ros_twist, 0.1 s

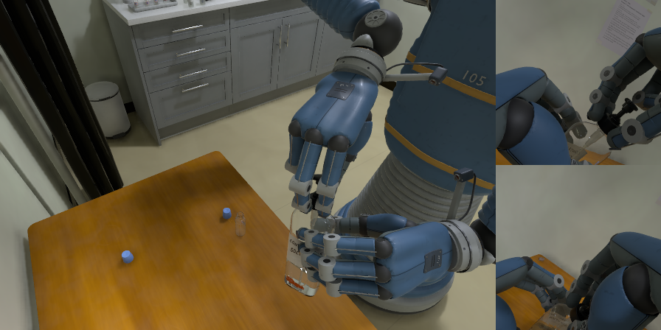R 730 61 276, 28 21 -94, 91 26 33, 22, tips 22 50 197, 42 93 198, 11 102 201, -19 69 90. L 751 84 210, 47 -81 -35, -86 -33 -39, 39, tips 27 -40 198, 37 -105 199, 7 -104 199, -22 -102 193. Camera 1026 271 679, -40 -61 -69, -84 55 0

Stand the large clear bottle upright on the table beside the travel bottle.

right_twist: {linear: {x: -0.006, y: -0.004, z: 0.002}, angular: {x: -0.11, y: -0.07, z: 0.58}}
right_gripper: {position: 0.028}
right_thumb: {thumb_x: 0.003, thumb_y: -0.010, thumb_z: 0.001}
right_index: {index_x: 0.001, index_y: 0.015, index_z: 0.001}
right_middle: {middle_x: -0.001, middle_y: 0.019, middle_z: -0.007}
right_ring: {ring_x: 0.000, ring_y: 0.000, ring_z: 0.000}
left_twist: {linear: {x: 0.000, y: 0.000, z: 0.000}, angular: {x: 0.00, y: 0.00, z: 0.00}}
left_gripper: {position: 0.024}
left_thumb: {thumb_x: 0.000, thumb_y: 0.000, thumb_z: 0.000}
left_index: {index_x: 0.000, index_y: 0.000, index_z: 0.000}
left_middle: {middle_x: 0.000, middle_y: 0.000, middle_z: 0.000}
left_ring: {ring_x: 0.000, ring_y: 0.000, ring_z: 0.000}
